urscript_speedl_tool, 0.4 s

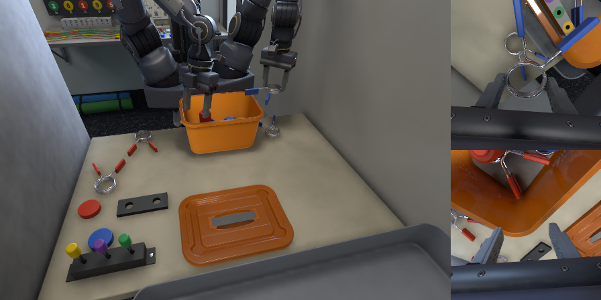R -86 375 641, -12 98 -16, 81 1 -58, 65. L 179 366 803, 0 100 0, -85 0 53, 59. Base. Camera 557, 1 64 77, 100 -1 0

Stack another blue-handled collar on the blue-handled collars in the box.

speedl(in_tool([-0.186, -0.090, 0.072, -0.02, -0.03, -0.03]), a=5) # right
rq_move(104) # right
speedl(in_tool([0.123, 0.053, 0.001, -0.01, -0.01, 1.48]), a=5) # left
rq_move(133) # left
set_base([0.000, 0.000, 0.000])
